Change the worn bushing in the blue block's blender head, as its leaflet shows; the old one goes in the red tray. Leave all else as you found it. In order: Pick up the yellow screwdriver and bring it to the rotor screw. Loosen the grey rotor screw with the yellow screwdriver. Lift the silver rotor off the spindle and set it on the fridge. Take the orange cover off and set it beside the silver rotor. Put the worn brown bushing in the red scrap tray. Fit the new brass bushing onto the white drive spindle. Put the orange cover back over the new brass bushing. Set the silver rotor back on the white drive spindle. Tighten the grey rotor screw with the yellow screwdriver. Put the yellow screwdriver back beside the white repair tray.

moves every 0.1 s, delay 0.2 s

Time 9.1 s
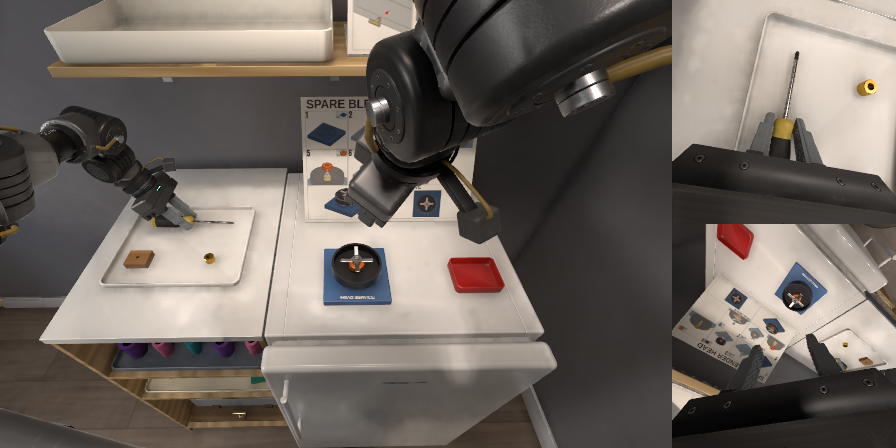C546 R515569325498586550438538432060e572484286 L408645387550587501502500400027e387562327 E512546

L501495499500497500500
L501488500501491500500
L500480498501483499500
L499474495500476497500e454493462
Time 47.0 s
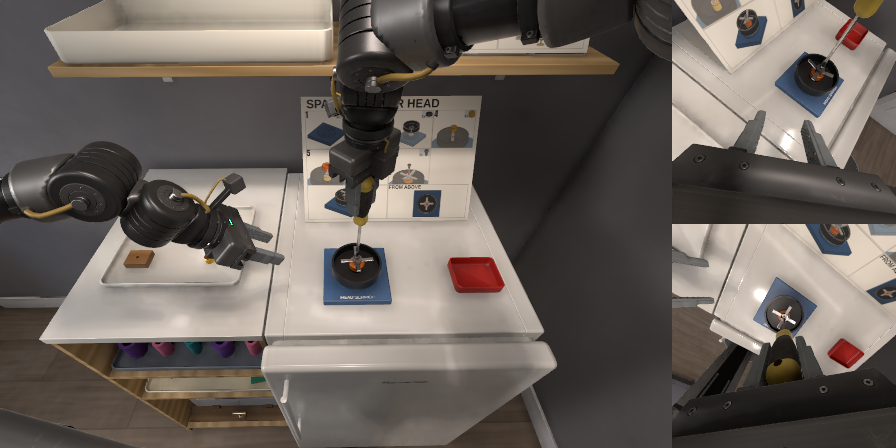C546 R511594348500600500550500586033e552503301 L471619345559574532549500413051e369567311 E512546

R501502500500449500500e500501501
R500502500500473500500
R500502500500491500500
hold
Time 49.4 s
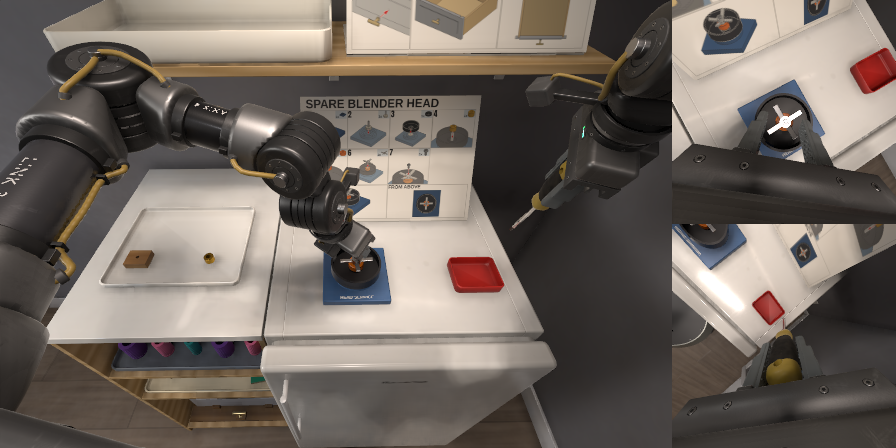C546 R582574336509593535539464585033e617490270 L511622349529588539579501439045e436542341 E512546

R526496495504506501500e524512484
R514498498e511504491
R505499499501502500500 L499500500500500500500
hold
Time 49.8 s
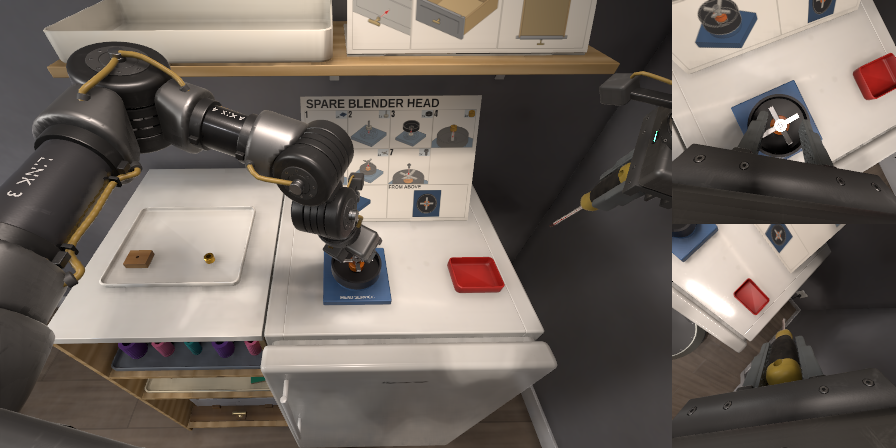C546 R594573334510591540547460579033e628495263 L512625349528588539581500441045e438544342 E512546

hold
hold
L500506500
L499513500
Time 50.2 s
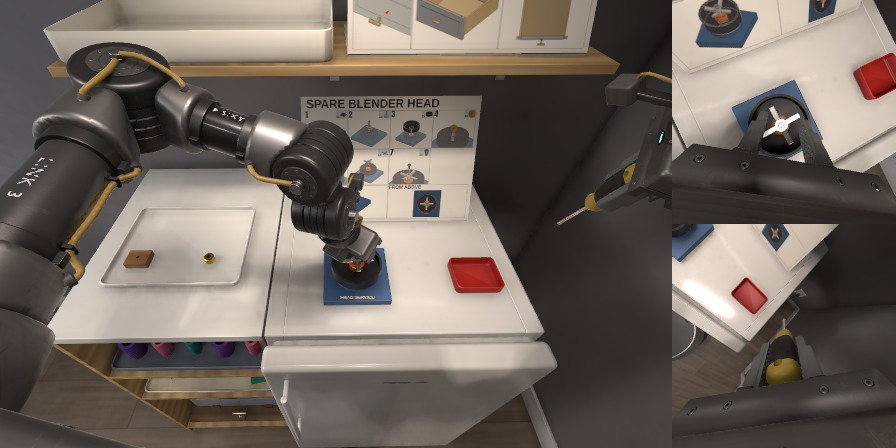C546 R595573334511591541547459578033e628495263 L512625349528588539581500442045e438544341 E512546

L499516500
L499513500
L499508500
hold
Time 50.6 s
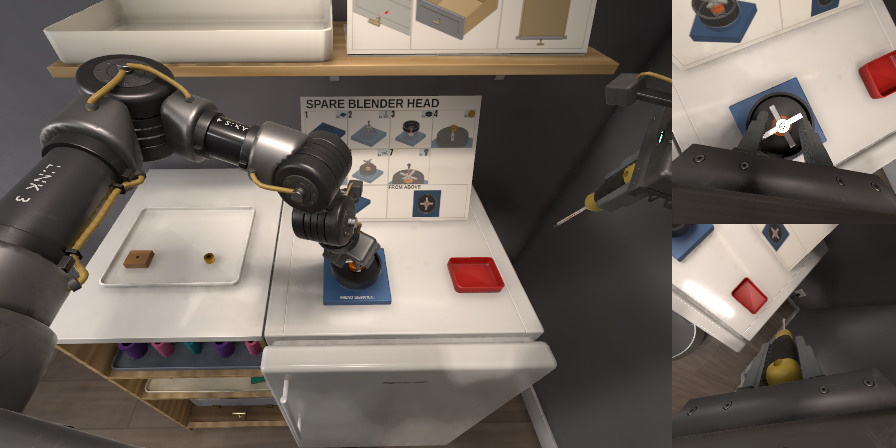C546 R595573334511591541547459578033e628495262 L511630349528588539581500442045e438548342 E512546

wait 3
L500500500500500500460
L500500500500500500460
L500500500500500500460
L500500500500500500460
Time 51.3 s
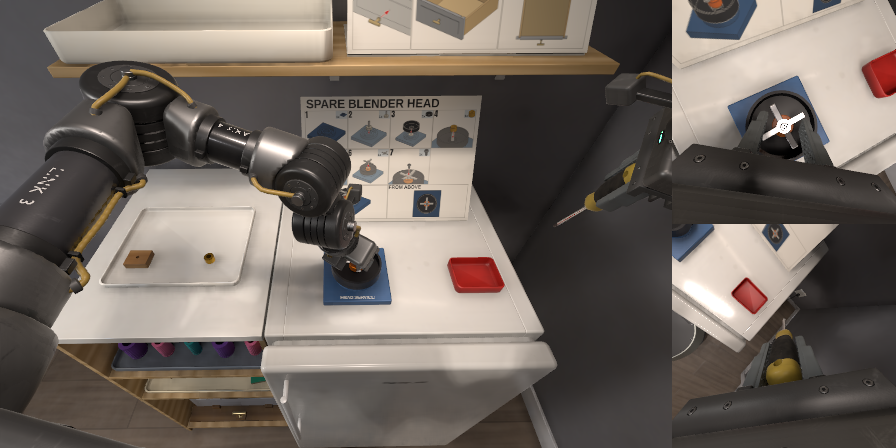C546 R595573334511591541547459578033e628495263 L511631350528588539581500442045e438549342 E512546

hold
hold
L500498499
L500495499
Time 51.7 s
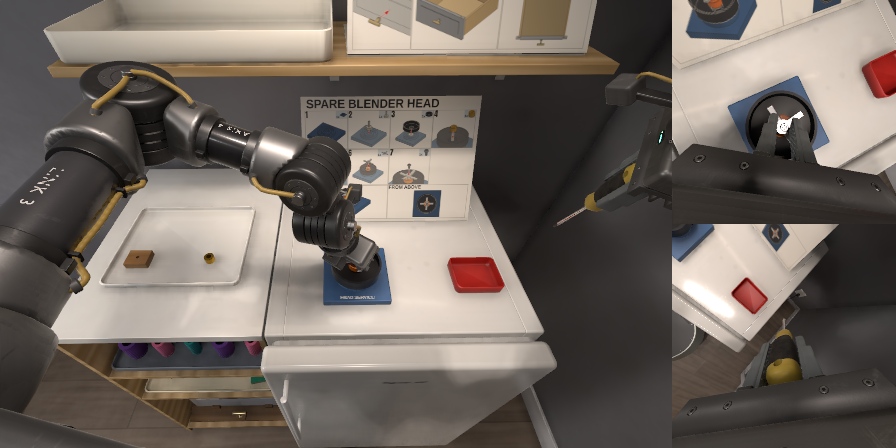C546 R595573334511591541547459578033e628495263 L511631350528588539581500442018e438549342 E512546

L500492500
L500491500
L500493500
L500496500
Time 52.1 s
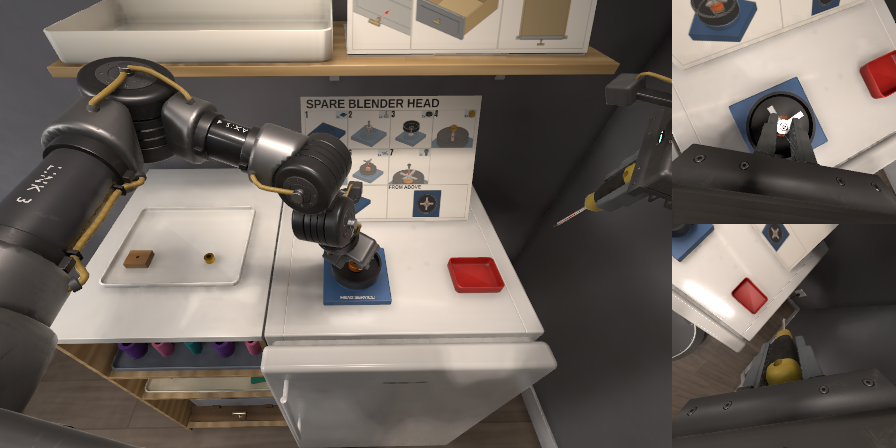C546 R595573334511591541547459578033e628495263 L511628350528588539581500442018e438547342 E512546

hold
hold
hold
L488497497500499500500
L474495494500497500500
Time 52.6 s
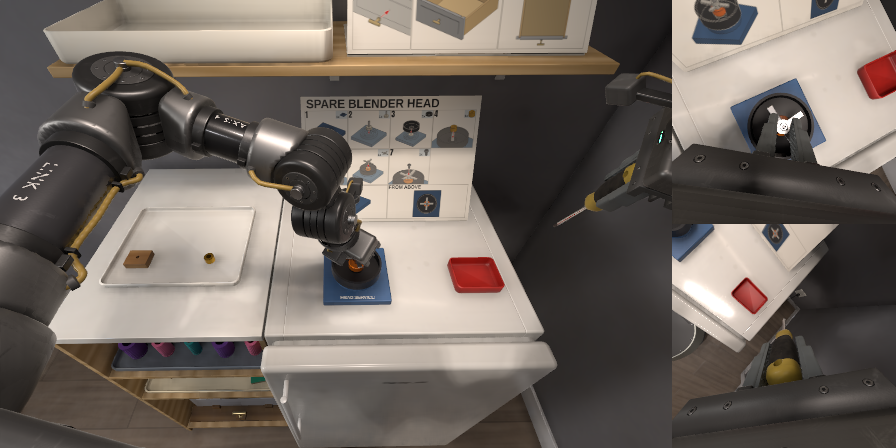C546 R595573334511591541547459578033e628495263 L511627350528588539581500442018e438546342 E512546

L456495491500493500500e472490498
L446499489500490500500e471482496
L442504488500488500500e471483495
L448510488500489500500e475495496
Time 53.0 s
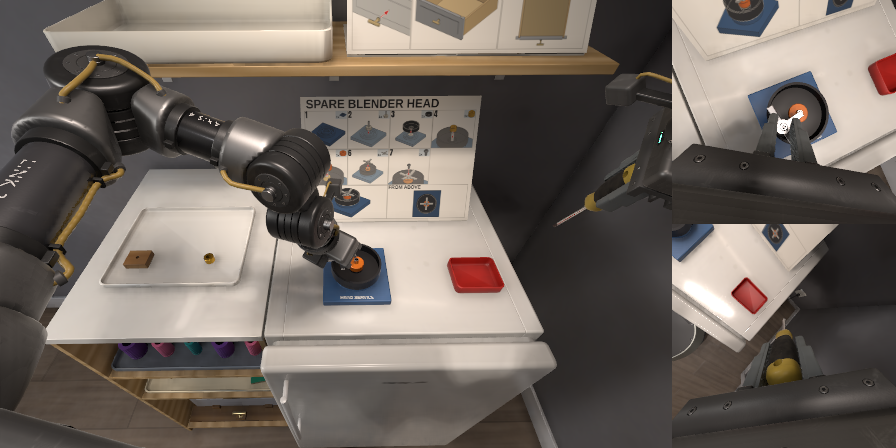C546 R594573334511591541547459578033e628495263 L497626346525588541586500448018e428543341 E512546

L463522491499492501500e482514499
L478534495499495501500e489529501
L490539499e494535502
L496533500
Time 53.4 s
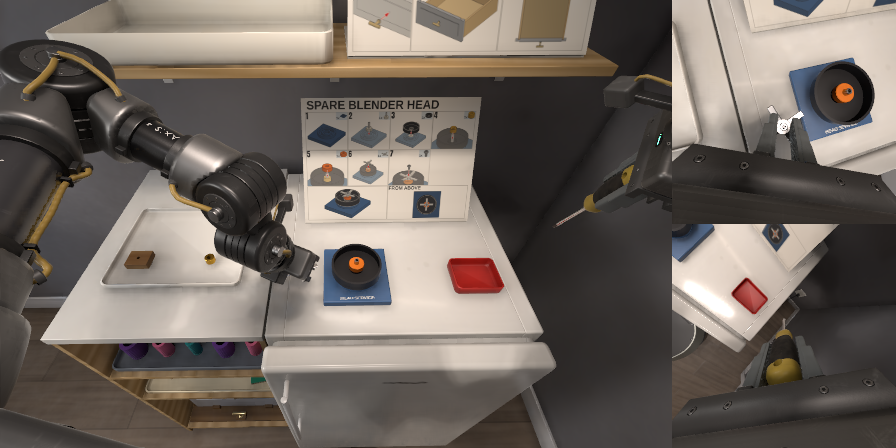C546 R595573334511591541547459578033e628495263 L481634343520588543591500459018e420546340 E512546

L499523500
R500499499 L500516499
L500508499
hold
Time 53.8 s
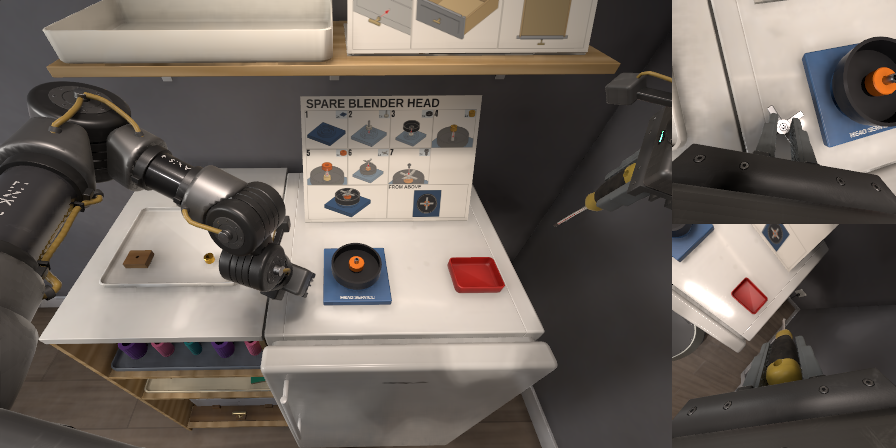C546 R595573334511591541547459578033e628495262 L480644343519588543591500459018e418556340 E512546

hold
L500500500500500500526
hold
hold
hold
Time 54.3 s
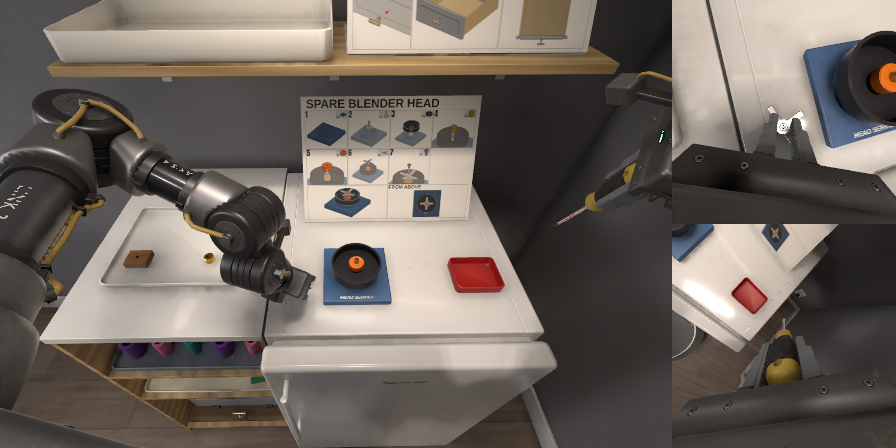C546 R595573334511591541547459578033e628495263 L480645343519588543591500459018e418556340 E512546

hold
hold
L500498500
L500489500
L500479500
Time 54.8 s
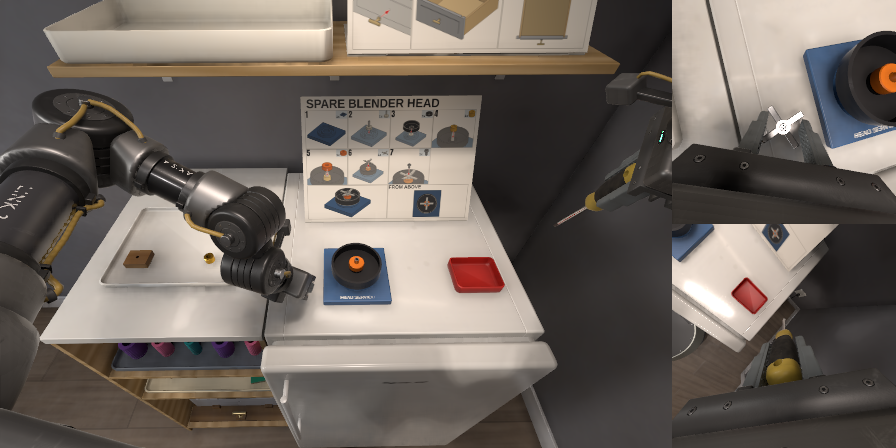C546 R595573334511591541547459578033e628495263 L480645343519588543591500459044e418556340 E512546

L503470500
L506466500500501500500
L512467502501502500500
L517472504500503500500
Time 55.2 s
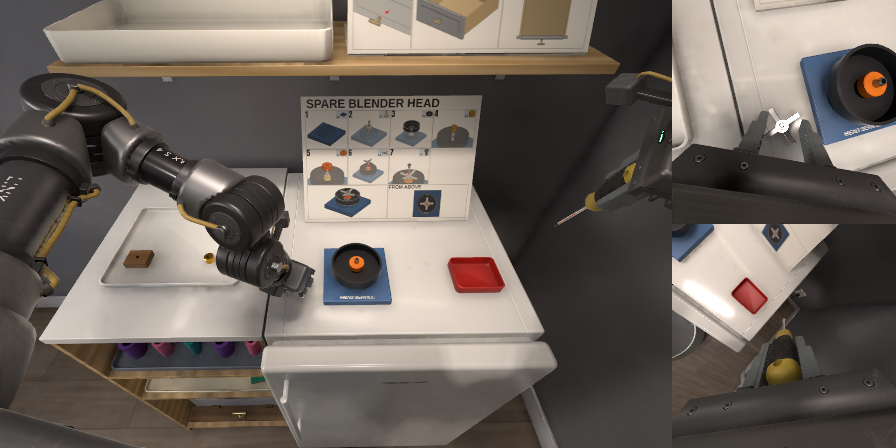C546 R595573334511591541547459578033e628495263 L481636343520588544591500459044e420547340 E512546

L527479506500505500500e518479500
L536485508500507500500
L544492509501508499500
L548497510501509499500
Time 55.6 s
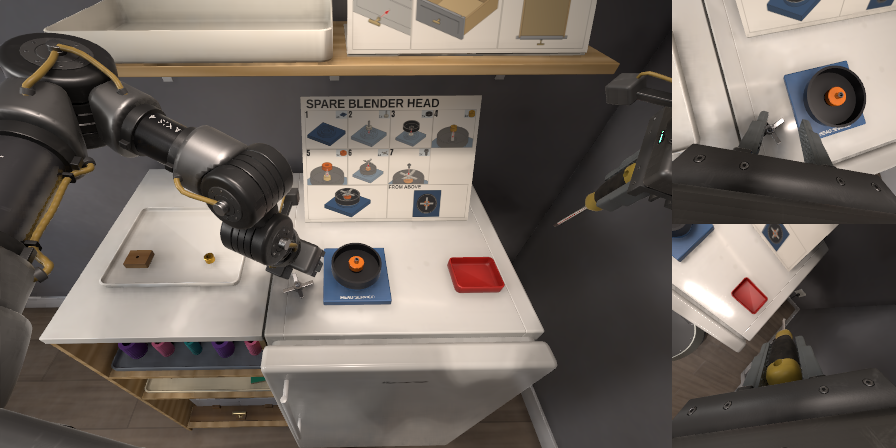C546 R595572334511591541547459578033e628495263 L489626344522588543589500454044e427539340 E512546

L544501509501508499500
L537503508501507499500
L522508504
L511511502500502500500
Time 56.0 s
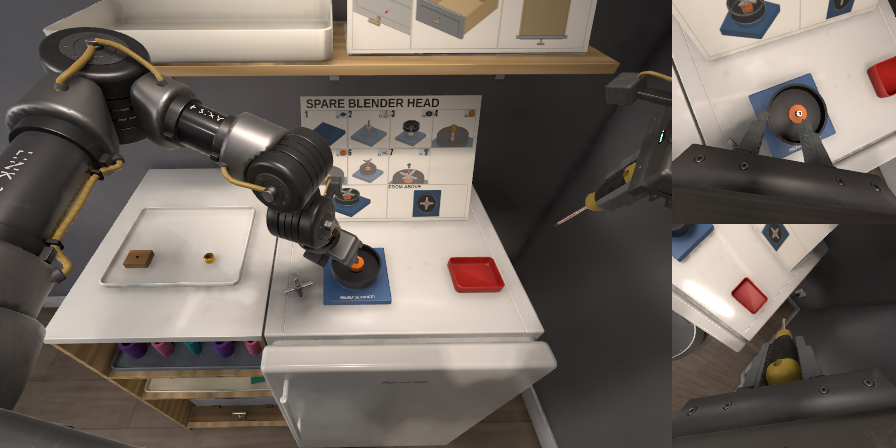C546 R595572334511591541547459578033e628495262 L507625348527587541583500445044e436541341 E512546

L503508500500501500500
L500504500
hold
hold
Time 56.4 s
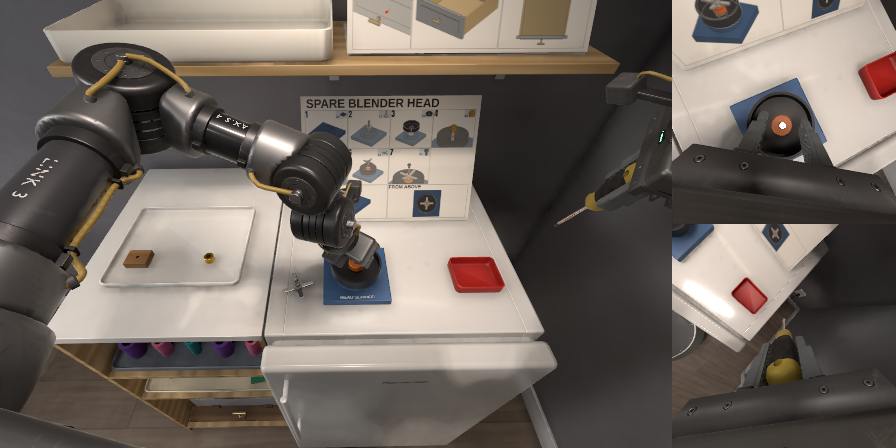C546 R595572334511591541547459578033e628495262 L511628349528587540581500442044e439544342 E512546

L500499500
hold
hold
L500499500
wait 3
L500506500
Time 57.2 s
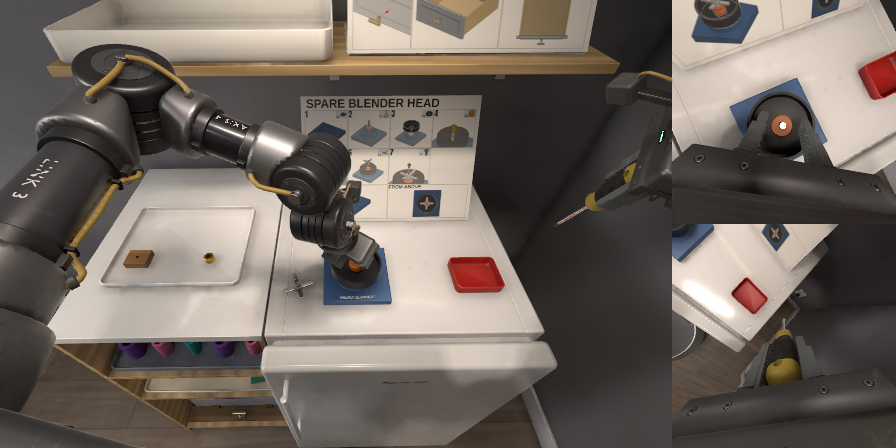C546 R595572334511591541547459578033e628495263 L511628349529587540581500442044e438544342 E512546

L500512500
L500515500
L500513500
L500508499
hold
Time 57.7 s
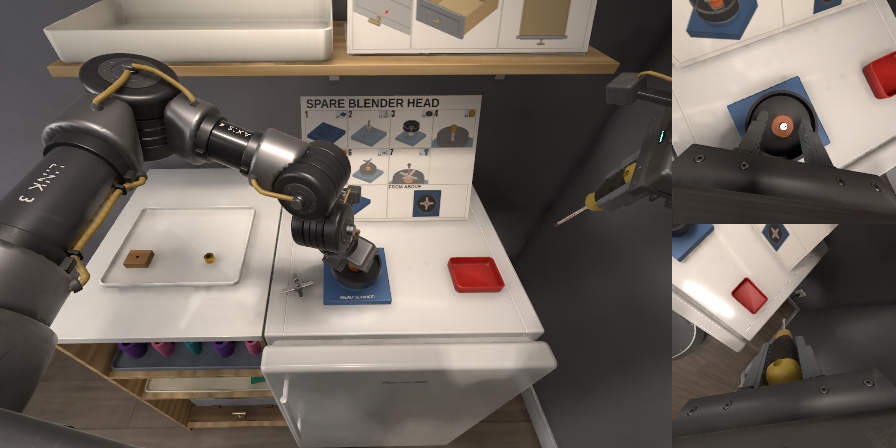C546 R595572334511591541547459578033e628495262 L511632350529587540581500442044e439548342 E512546

hold
hold
hold
hold
hold
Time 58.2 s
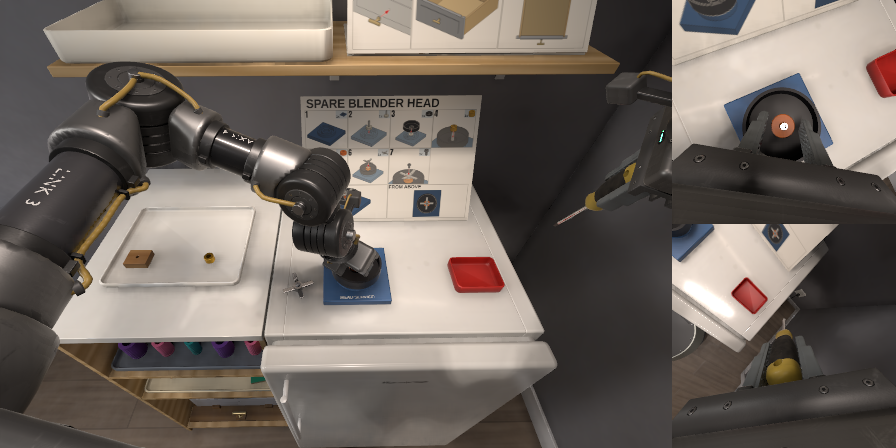C546 R595572334511591541547459578033e628495262 L511634349529587540581500442044e439549342 E512546

L499501500
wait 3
L500500500500500500460
L500500500500500500460
L500500499500500500460
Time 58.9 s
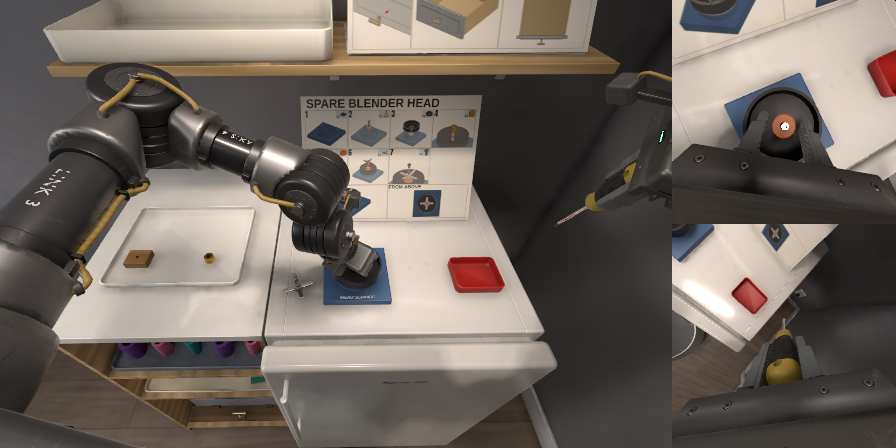C546 R595572334511591541547459578033e628495262 L511634349529587540581500442044e439549342 E512546

L500499499500500500469
hold
L500494500
L500490500
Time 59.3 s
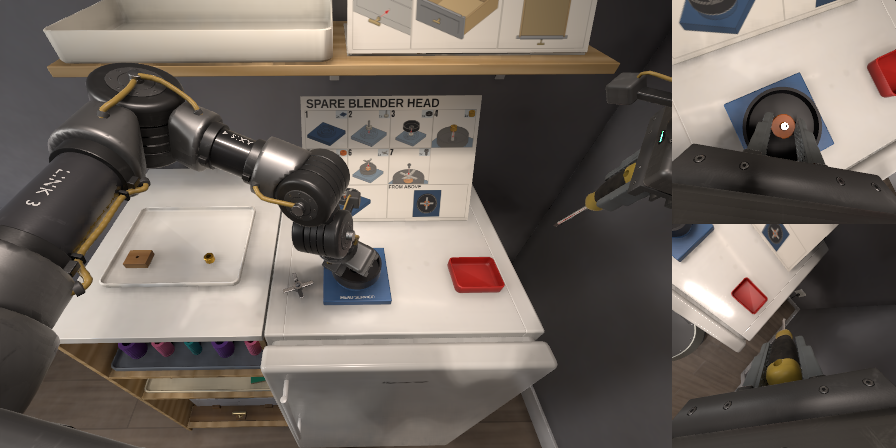C546 R595572334511591541547459578033e628495262 L511634349529587540581500442031e439549342 E512546

L500485500e500485499
L500484500e501485499
L500488500e500488499
hold
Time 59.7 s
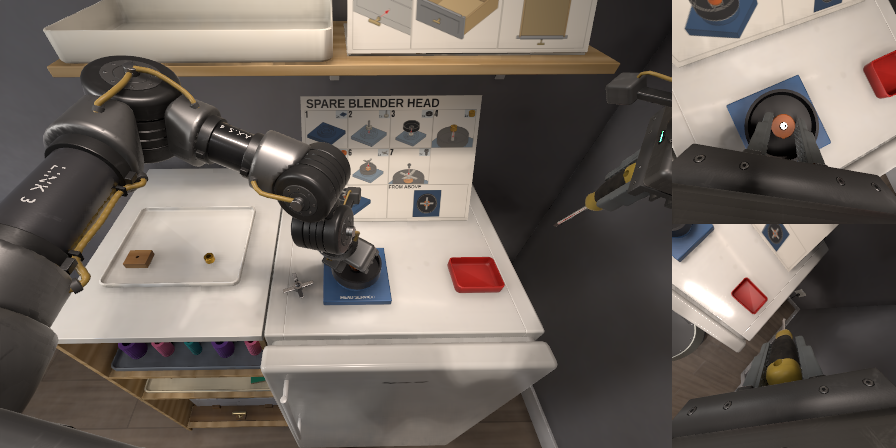C546 R595573334511591541547459578033e628495263 L511630349529587540581500442031e439545342 E512546

hold
hold
L491497504500499500500
L481495508500497500500
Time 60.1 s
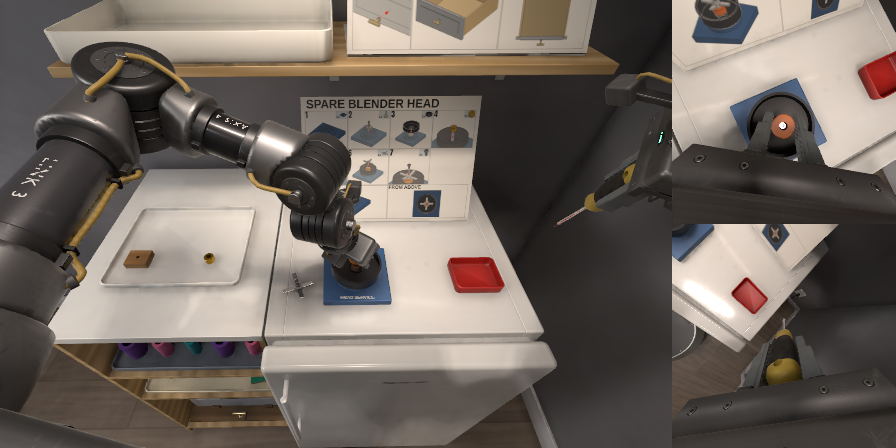C546 R595573334511591541547459578033e628495263 L511628349529587540581500442031e439544342 E512546

L467495515500494500500
L458499519500490500500
L453501522500487500500
L453503522500486500500
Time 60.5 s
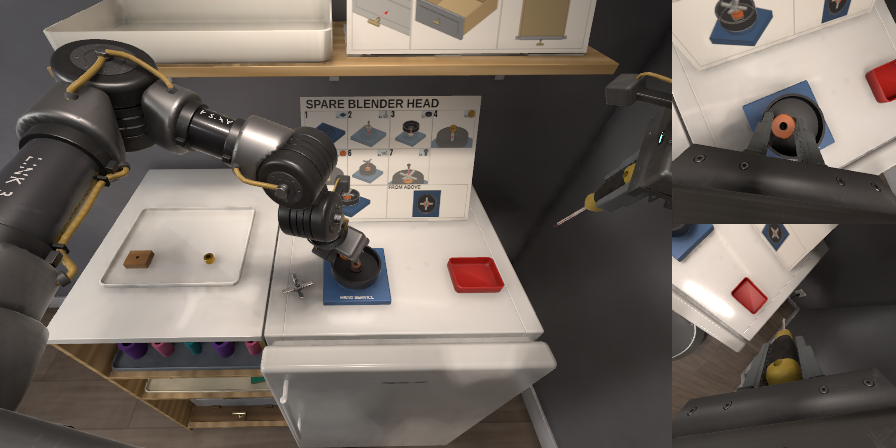C546 R595573334511591541547459578033e628495263 L502627353526587542585500447031e428543341 E512546

L459510518500488500500e470504495
L469519514501491500500
L481529508501495500500
L492535504500498500500
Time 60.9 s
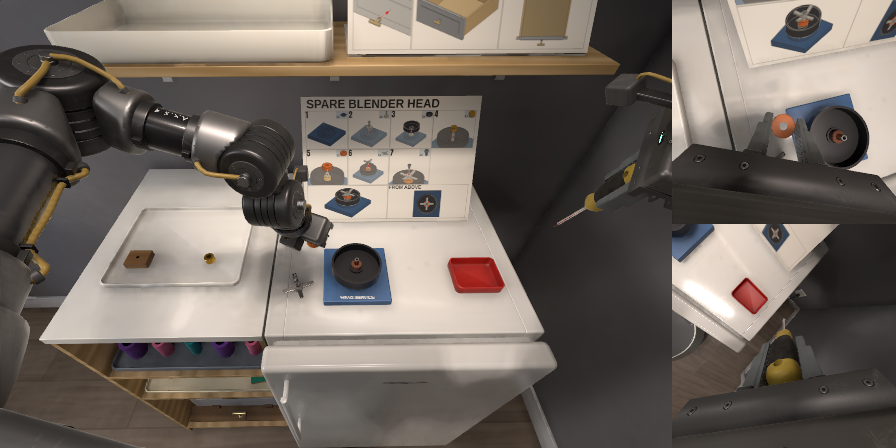C546 R595573334511591541547459578033e628495263 L485629361519587545592500462031e416545339 E512546

L497533501
L499526500
L500517499
L500512499
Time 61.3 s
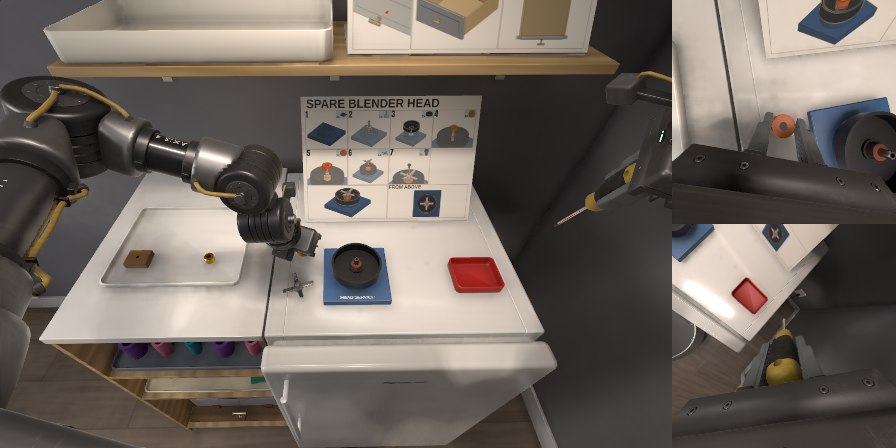C546 R595573334511591541547459578033e628495262 L482642363518587546594500465031e414555339 E512546

hold
L500502500
hold
hold
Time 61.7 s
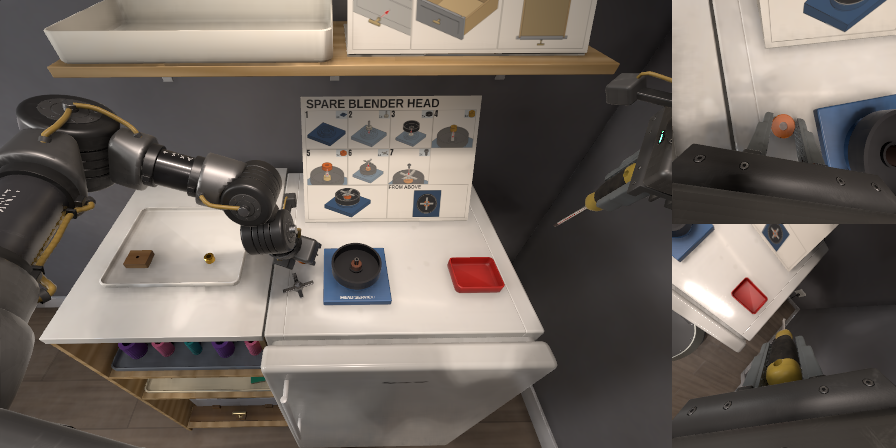C546 R595573334511591541547459578033e628495263 L482646363518587546594500465031e414558339 E512546

L500501500500500500513
hold
hold
hold
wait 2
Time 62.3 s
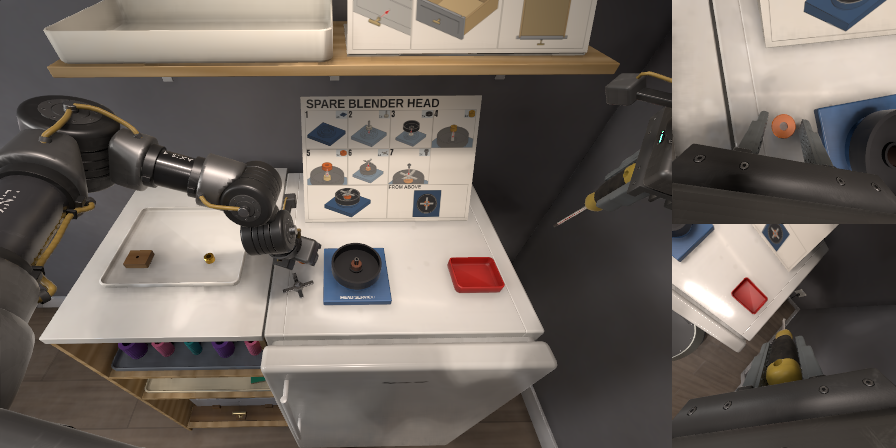C546 R595573334511591541547459578033e628495262 L482646363518587546594500465044e414558339 E512546

L500493500
L500483500
L501472500
L503465498e504472501
L507464496500502500500e507470501
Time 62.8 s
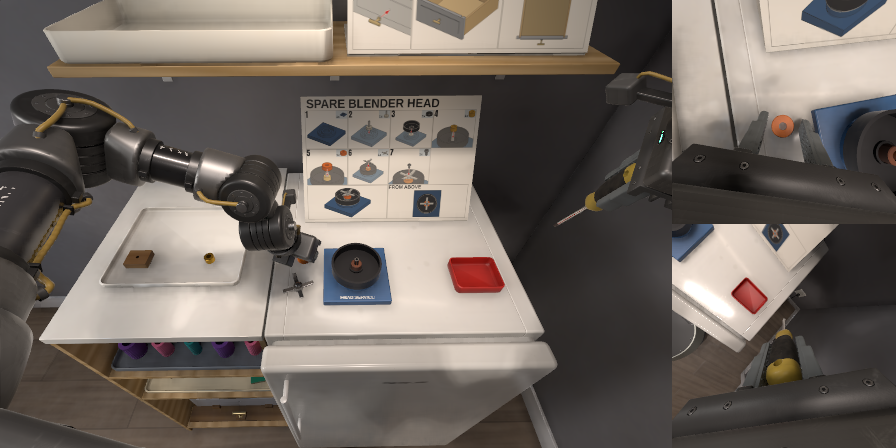C546 R595573334511591541547459578033e628495262 L482640363518587547594500465044e414554339 E512546

L513468494501503500500
L521474491501505500500
L529481487501507500500
L538487483501510499500
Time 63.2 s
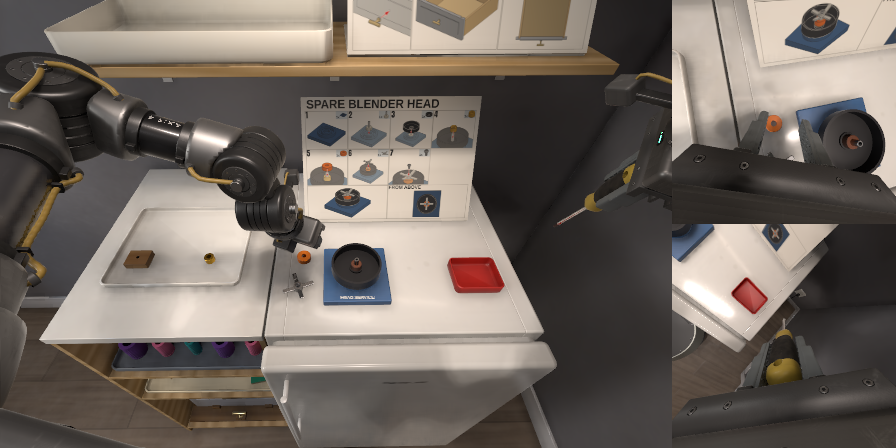C546 R595573334511591541547459578033e628495263 L487628360520586547592500461044e418544339 E512546

L545494479502512499500
L545499479502512499500
L541502480502510499500e535501502
L530505486501507499500
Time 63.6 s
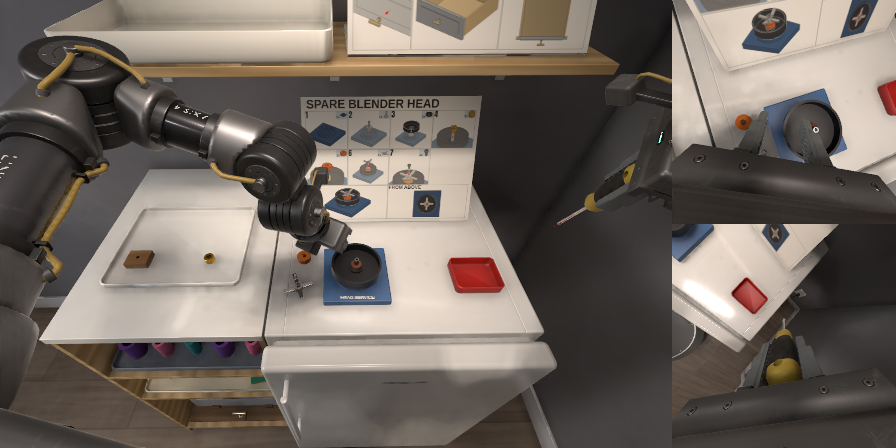C546 R595573334511591541547459578033e628495263 L503625353527585545585500448044e431542341 E512546

L517510492501504499500
L506510497
hold
L500502500
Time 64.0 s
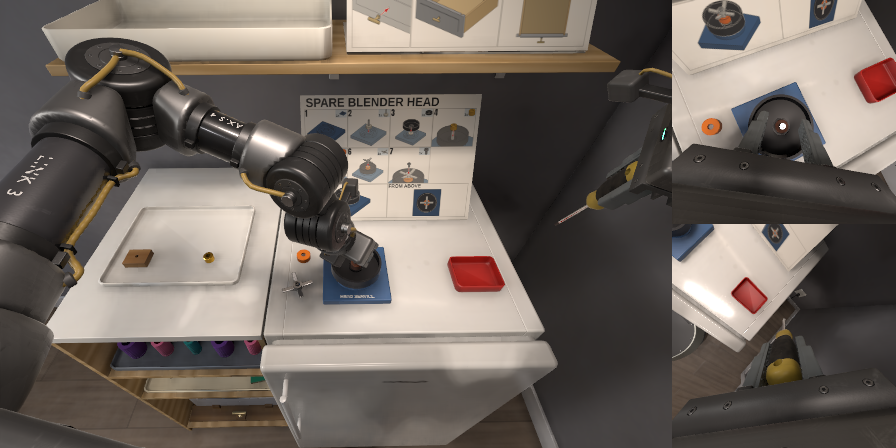C546 R595572334511591541547459578033e628494262 L511627349531584544582500442044e438544342 E512546

hold
hold
L499508499
L499516499
